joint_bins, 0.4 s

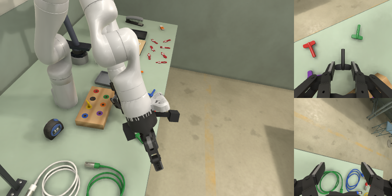R joints -23 19 20 114 -27 17 82, 480 -659 211, 42 -32 -85, 21 -88 44, 85. L joints 71 61 -4 55 24 46 125, 353 -367 66, 32 -25 -91, -53 -85 4, 41. Camera 442 -947 717, -2 71 -71, 99 11 9

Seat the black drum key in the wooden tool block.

128 128 128 128 128 128 128 255 103 131 95 93 83 186 127 98
